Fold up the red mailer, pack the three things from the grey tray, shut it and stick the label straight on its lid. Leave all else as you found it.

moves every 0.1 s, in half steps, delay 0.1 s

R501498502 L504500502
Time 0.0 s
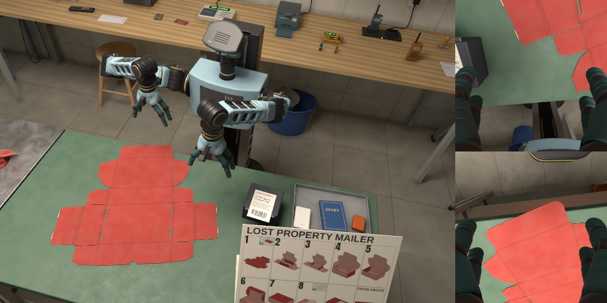C547 R440727503500600500594500466112t519434631i519566631m481566631r481434631e396707554 L499715435500600500406500534112t519566631i519434631m481434631r481566631e549695482

R501496502 L502498503
R501490502e501492497 L502490503e496492500
R503480501e501480497 L501480502e496482500
R503468501e501468497 L503468501e497470499
R503456501e499456498 L504456502e497458499
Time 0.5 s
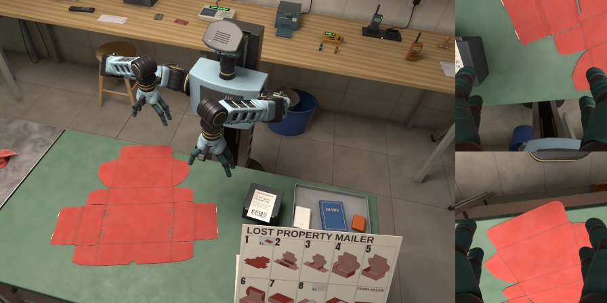C547 R440725503500600500594500466112t519434631i519566631m481566631r481434631e396706554 L499714435500600500406500534112t519566631i519434631m481434631r481566631e549694482

R503446501e501448497 L504446502e496450500
R502436503e502442496 L502436503e489444504
R502432503e502440496 L501432502e484444505
R501434502e502440496 L501434502e486444504
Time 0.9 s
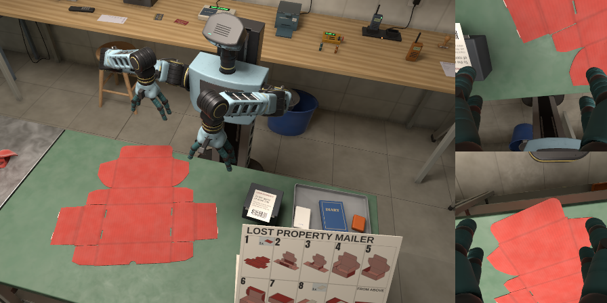C547 R440717503500600500594500466112t519434631i519566631m481566631r481434631e396698554 L500706435500600500406500534112t519566631i519434631m481434631r481566631e548686483

R503436501e503440498 L501436502e490442503
R503438501e502440499 L504440502e496444500
R503440501e502442499 L504440502e495444503
R502444503e500444500 L504444502e497446499
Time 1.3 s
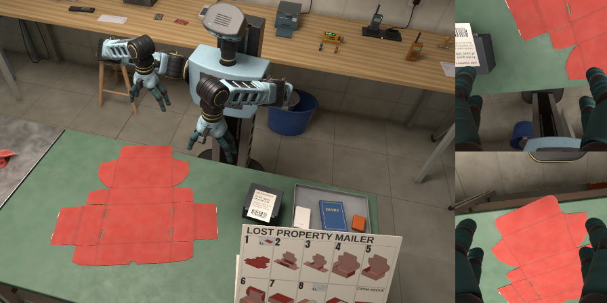C547 R440707503500600500594500466112t519434631i519566631m481566631r481434631e396688554 L499695435500600500406500534112t519566631i519434631m481434631r481566631e547676483

R502444503e499444498 L502444503e497446499
R501442502e501444497 L502444503e497446499
R503442501e501444497 L502444503e497446499
R503442501e501444497 L504442502e496446500
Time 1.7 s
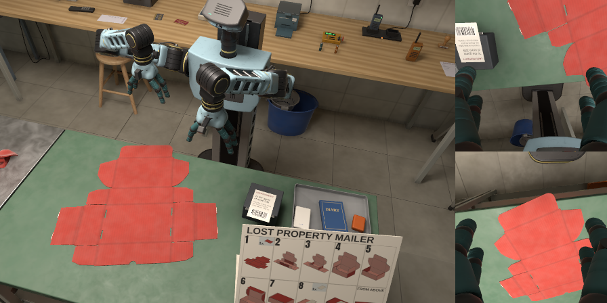C547 R440697503500600500594500466112t519434631i519566631m481566631r481434631e396679554 L499686435500600500406500534112t519566631i519434631m481434631r481566631e547667483

R504444502e499444498 L504444502e499448498
R503444501e499444498 L504444502e497446499
R501444502e501444497 L504444502e496446500
R501442502e501444497 L504444502e494446501
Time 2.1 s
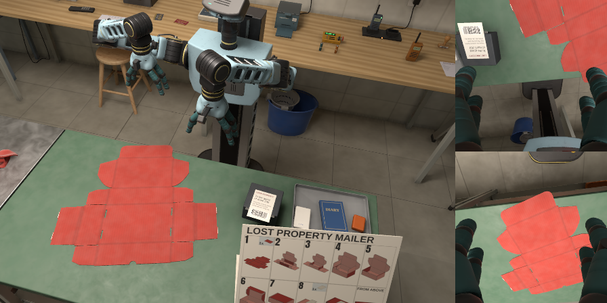C547 R440688503500600500594500466112t519434631i519566631m481566631r481434631e396670554 L499676435500600500406500534112t519566631i519434631m481434631r481566631e547658483

R502446503e499446498 L502446503e497450499
R504444502e501446497 L502444503e496448500
R504446502e499446498 L504446502e496448498
R503444501e501446497 L504446502e497448499
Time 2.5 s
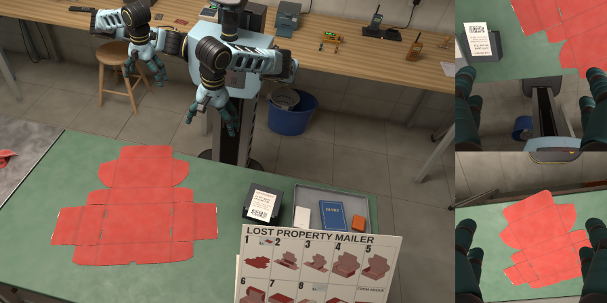C547 R440679503500600500594500466112t519434631i519566631m481566631r481434631e396661554 L499667435500600500406500534112t519566631i519434631m481434631r481566631e547649483

R501446502e499446498 L504448502e499450498
R501444502e501446497 L502446503e496448500
R501446502e501446497 L502446503e496448500
R504448502e499448498 L502448503e499450498
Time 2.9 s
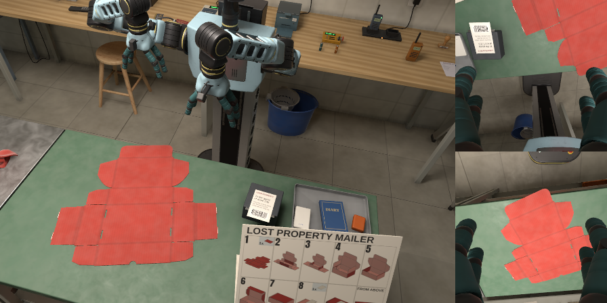C547 R440670503500600500594500466112t519434631i519566631m481566631r481434631e396652554 L499659435500600500406500534112t519566631i519434631m481434631r481566631e547640483

R504454502e497450499 L504456502e508450493
R504464502e497458499 L504466502e509458492
R503476501e497472499 L504478502e506472494
L504488502
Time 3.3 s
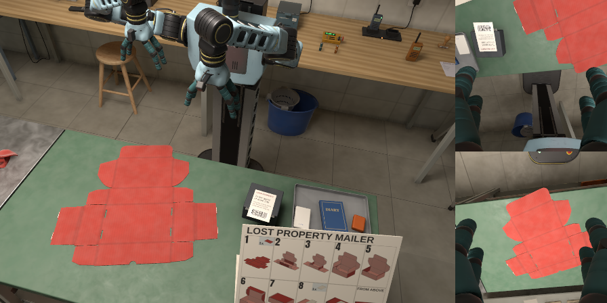C547 R440663503500600500594500466112t519434631i519566631m481566631r481434631e396644554 L499651435500600500406500534112t519566631i519434631m481434631r481566631e548631483

hold
hold
hold
hold
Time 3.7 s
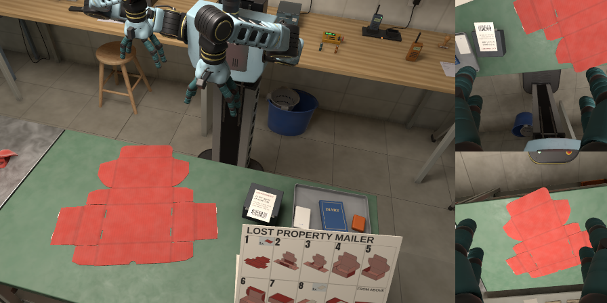C547 R440661503500600500594500466112t519434631i519566631m481566631r481434631e396642554 L499650435500600500406500534112t519566631i519434631m481434631r481566631e549629482

B501498500
B504490501
B510477501
B516463502
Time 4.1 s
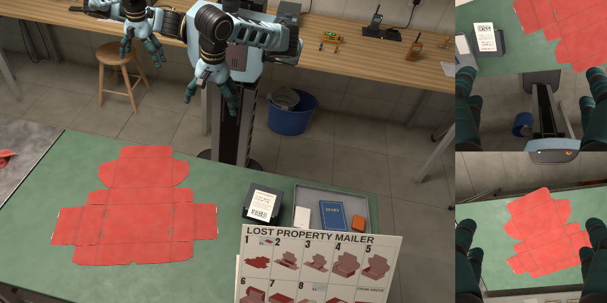C547 R439661503500600500594500466112t519434631i519566631m481566631r481434631e394642554 L499649435500600500406500534112t519566631i519434631m481434631r481566631e547629482

B520453503
B523447503
B524444503
B523446503
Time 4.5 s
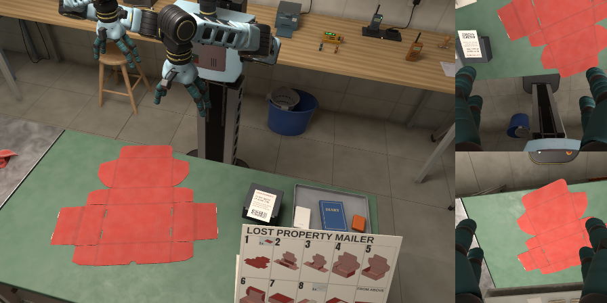C547 R416661501501600500594499467112t519434631i519566631m481566631r481434631e375642552 L476650433500600500406500533112t519566631i519434631m481434631r481566631e528630481

B520453503
B516463502
B511475501
hold
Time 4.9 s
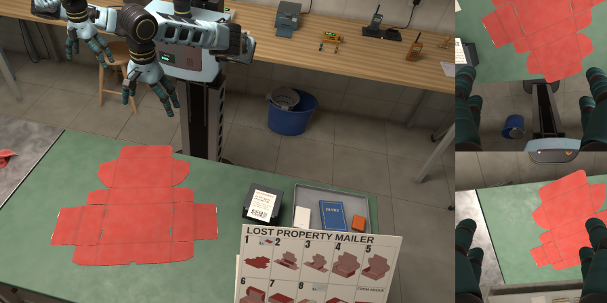C547 R397661499501600500595499467112t519434631i519566631m481566631r481434631e354642550 L457650432501600500405501533112t519566631i519434631m481434631r481566631e509629480

hold
hold
hold
hold
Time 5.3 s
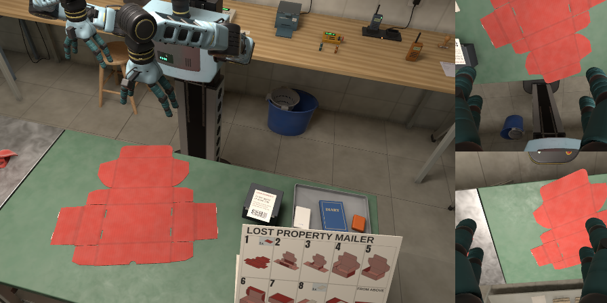C547 R397661499500600500595500468112t519434631i519566631m481566631r481434631e351641549 L458649432500600500405500533112t519566631i519434631m481434631r481566631e506629480

hold
hold
hold
hold
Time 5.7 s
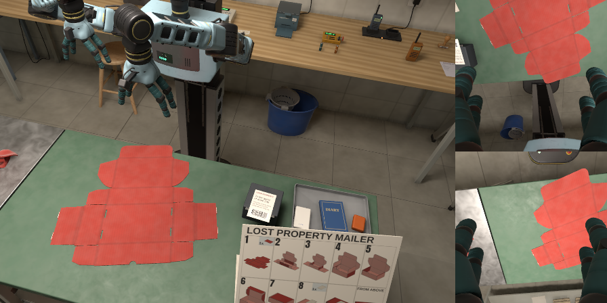C547 R396661499501600500595499467112t519434631i519566631m481566631r481434631e351642549 L456650432500600500405500533112t519566631i519434631m481434631r481566631e505629480

L506500503
L499502503500500504500
L486508503503502510500
L466514505506504522500
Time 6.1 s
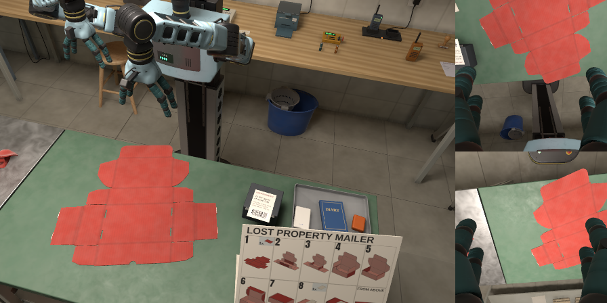C547 R396661499500600500595500467112t519434631i519566631m481566631r481434631e351642549 L456650432499600500405499533112t519566631i519434631m481434631r481566631e505629480

L446520510509506536500e518512487
L426520519516506553500e531514482
L409514530524504567500e543516478
L395498545536498581500e552524473
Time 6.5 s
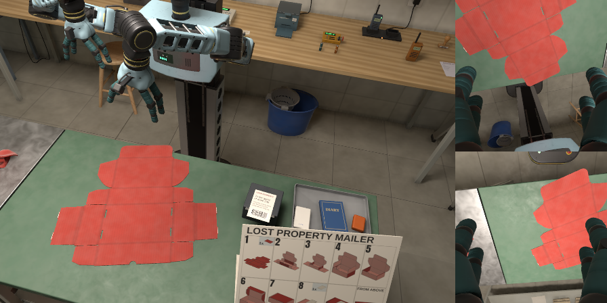C547 R396661499500600500595500467112t519434631i519566631m481566631r481434631e351642549 L446653433479598506409478535112t519566631i519434631m481434631r481566631e508631478

L388476558549490592500e564530471
L390444566564482602500e573536470
L405410563581470608500e583542472
L428378547599460607500e587548476
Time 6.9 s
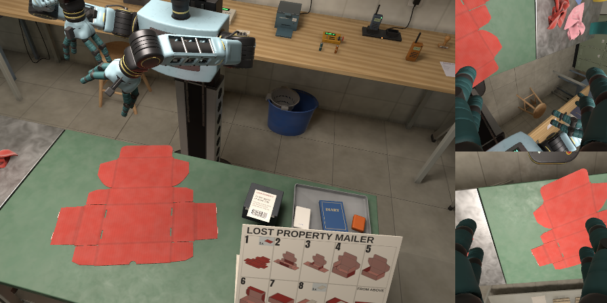C547 R396661499500600500595500467112t519434631i519566631m481566631r481434631e351642549 L426648442435571526431430518112t519566631i519434631m481434631r481566631e517635474

L459356521616450604500e592554480
L494350485627444596500e595558485
L529370445639438584500e596562492
L558412412648434568500e596562499
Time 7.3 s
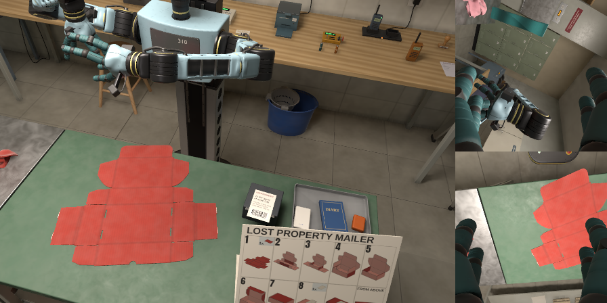C547 R396661499500600500595500467112t519434631i519566631m481566631r481434631e351642549 L418624445404504526484413454112t519566631i519434631m481434631r481566631e532642471

L578474394657432547500e596562508
L589544397662436526500
L594616417659440505500e591560522
L596686446645442480500e585556528
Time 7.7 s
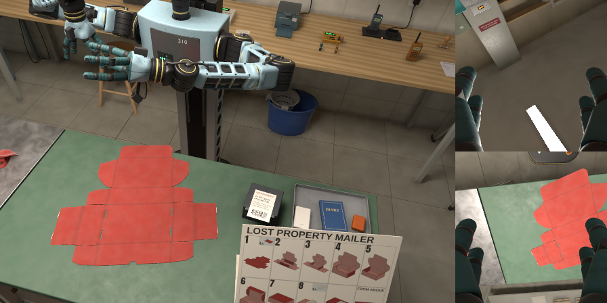C547 R396661499500600500595500467112t519434631i519566631m481566631r481434631e351642549 L430620428406475476529481406112t519566631i519434631m481434631r481566631e547651472

L598752475624444451500e574556529
L608804501597452420500e566552532
L625830526570466396500e557548532
L642826553553486383500e550546532
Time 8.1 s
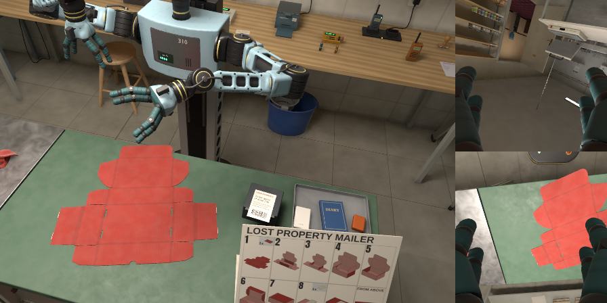C547 R396661499500600500595500467112t519434631i519566631m481566631r481434631e351642549 L447661422420524446559529425112t519566631i519434631m481434631r481566631e560661477

L653796577544502383500e542542529
L652750595542516391500e533536525
L641698604540522404500e523528521
L622648599536524422500e516522516
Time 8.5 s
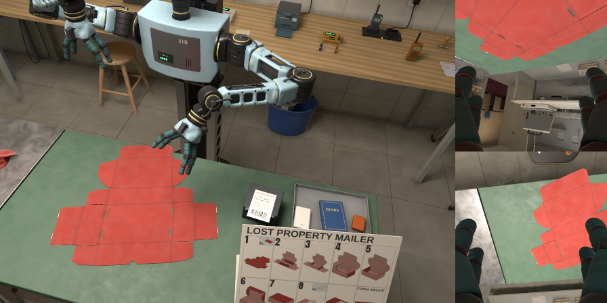C547 R396661499500600500595500467112t519434631i519566631m481566631r481434631e351642549 L471709434452577459571506430112t519566631i519434631m481434631r481566631e569668483

L598604585530522439500
L569568562523518459500
L542538538516510475500
hold
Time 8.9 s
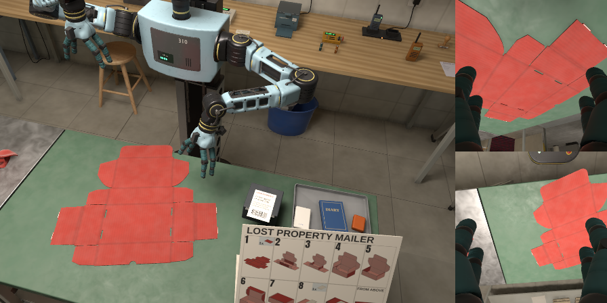C547 R396661499500600500595500467112t519434631i519566631m481566631r481434631e351642549 L487727447476594477562497422112t519566631i519434631m481434631r481566631e572671487

L507504508503502494500
L500500504
hold
hold
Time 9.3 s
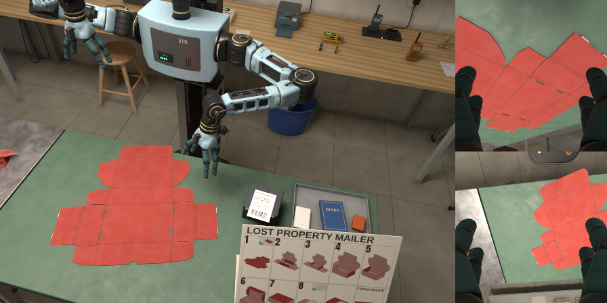C547 R396661499500600500595500467112t519434631i519566631m481566631r481434631e351642549 L488728449479596480561497421112t519566631i519434631m481434631r481566631e572671487

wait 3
L500498504
hold
hold
L501498502
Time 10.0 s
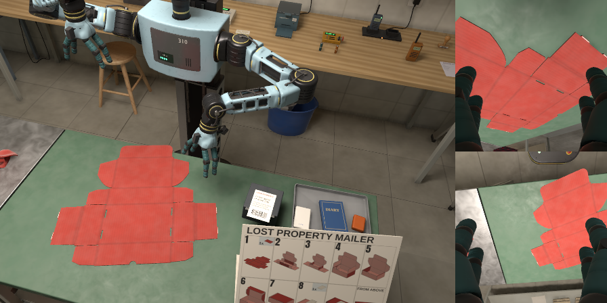C547 R396661499500600500595500467112t519434631i519566631m481566631r481434631e351642549 L488728449479596480561497421112t519566631i519434631m481434631r481566631e572671486

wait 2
R501500502
R508504498502496495500
R525512491504490486500
R545522482505484476500e505506481
R567532472508478466500e508508473
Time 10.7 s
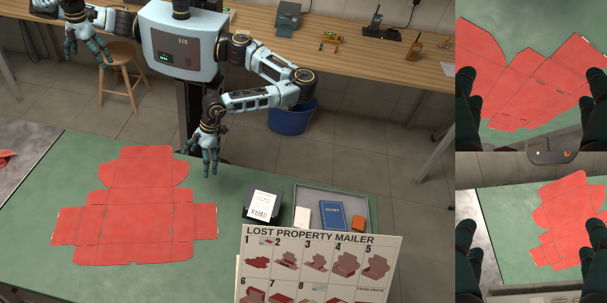C547 R398662498503600501595498469112t519434631i519566631m481566631r481434631e351642548 L489728449479596480561497421112t519566631i519434631m481434631r481566631e572671487

R587540463510472453500e510512465
R610544454510470440500e512518456
R627546444507470427500e514526451
R642544434505476415500e517534445
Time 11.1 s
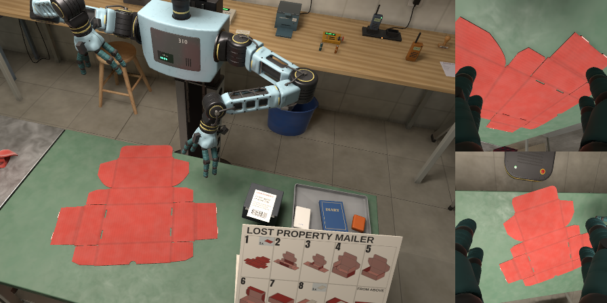C547 R411668493525597509596477482112t519434631i519566631m481566631r481434631e353644543 L489728449479596480561496421112t519566631i519434631m481434631r481566631e572671487

R653542421502484405500e520544438
R656540403499498400500e524552436
R650544379493516398500e529560433
R637556352490538405500e535568432
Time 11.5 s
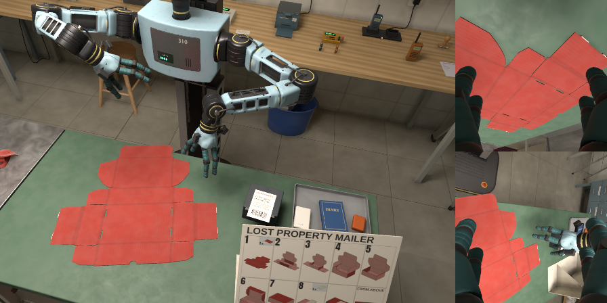C547 R436674481565574518575435491112t519434631i519566631m481566631r481434631e357649533 L489728449479596480561496421112t519566631i519434631m481434631r481566631e572671487

R613582326487560416500e539580434
R586616310483578434500e544590439
R558648309470586459500e548592443
R542654334449582492500e551582453
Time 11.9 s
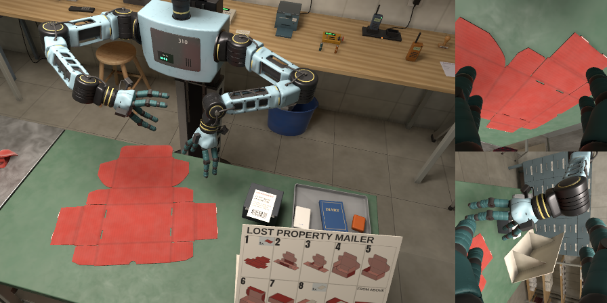C547 R458685455594533495532407482112t519434631i519566631m481566631r481434631e364661521 L489728449479596480561496421112t519566631i519434631m481434631r481566631e572671487

R536632376425566526500e547566465
R538594421409548554500e542550472
R540558452402532574500e538534478
R539538471402522587500e538526478
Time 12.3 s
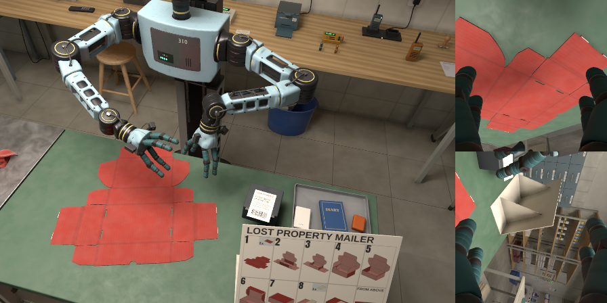C547 R466707430584525451531405505112t519434631i519566631m481566631r481434631e373673514 L489728449479596480561497421112t519566631i519434631m481434631r481566631e572671487

R534532483410516597500e539526480
R527536491421514604500e542530481
R517544490437514609500e552528478
R503562489461520614500e566530474
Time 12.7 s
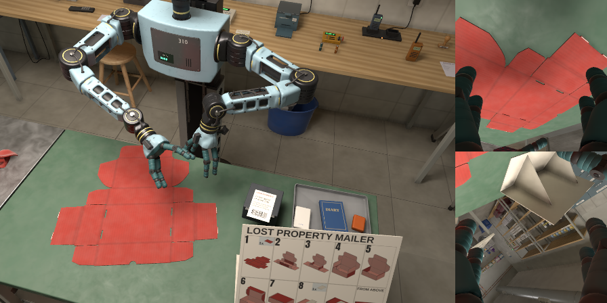C547 R471713425564529429572445542112t519434631i519566631m481566631r481434631e379677511 L489728449479596480561497421112t519566631i519434631m481434631r481566631e572671487

R477588488496532608500e579534474
R439610493542554582500e583532476
R396614503579588531500e573522482
R368598519596620478500e552512487
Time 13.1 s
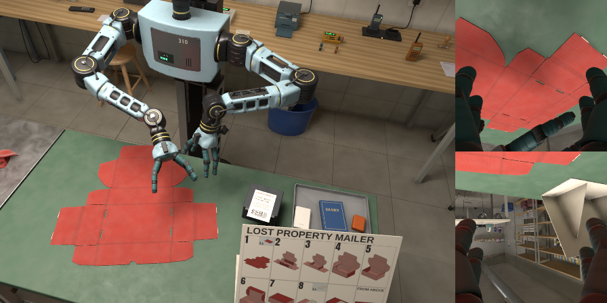C547 R468726422528549418595499532112t519434631i519566631m481566631r481434631e390682507 L489728449479596480561497421112t519566631i519434631m481434631r481566631e572671487

R366574534590644444500e532498491
R382550548579652433500e518492495
R411530557569646438500e517488493
R436516561562632447500e513490495
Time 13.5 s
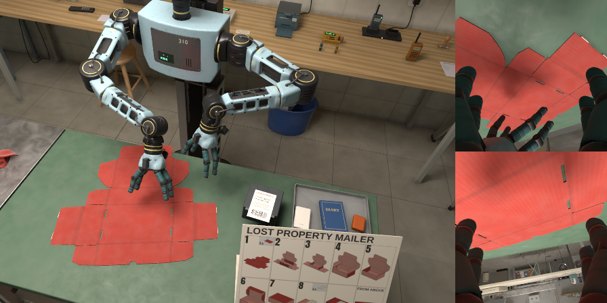C547 R447741425492584447589482458112t519434631i519566631m481566631r481434631e395683506 L489728449479596480561497421112t519566631i519434631m481434631r481566631e572671486

R458506560553614456500e510490494
R473498554547596465500e510494494
R483494547540578473500e508496498
R488490536532560480500e510498497
